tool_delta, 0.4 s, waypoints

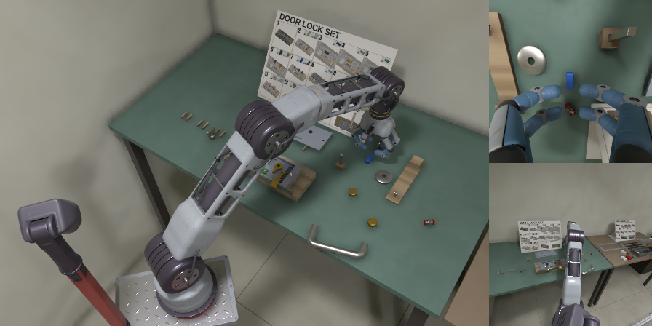R 282 1101 931, 0 100 0, -81 0 58, 24, tips 18 -20 131, 18 20 131, -18 20 130, -18 -20 131. Base. Camera 1143, -8 77 63, 100 10 0

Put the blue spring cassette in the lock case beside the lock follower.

R499499532500500501500t500500500i500500501m500501500r500500500 B500500500
